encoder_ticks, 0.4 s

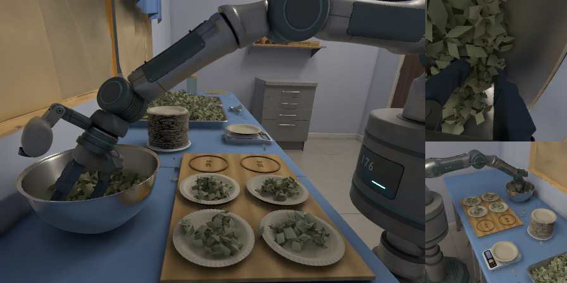R joints -3 78 45 44 32 21, 890 129 56, 47 39 -79, 62 49 61, 48. Torso joints 221. Base. Camera 617 531 342, -6 -94 -33, -100 5 3
2019,2940,2562,2544,2413,2290,48,221,0,0,2048

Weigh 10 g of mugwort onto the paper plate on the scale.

2027,2939,2605,2599,2389,2222,14,221,0,0,2048
